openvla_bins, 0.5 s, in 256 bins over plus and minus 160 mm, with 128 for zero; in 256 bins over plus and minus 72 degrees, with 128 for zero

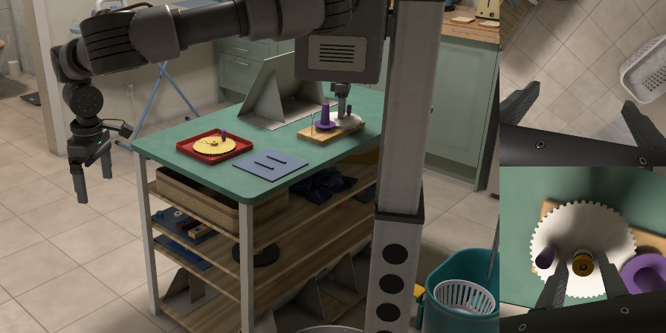R 343 -207 2182, 1 90 44, -26 43 -87, 40. L -348 42 1318, 1 90 44, -23 43 -87, 110. Base. Camera 846, -1 -90 -44

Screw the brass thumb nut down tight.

128 128 128 127 39 84 93 128 128 128 128 128 128 255 128 128 128
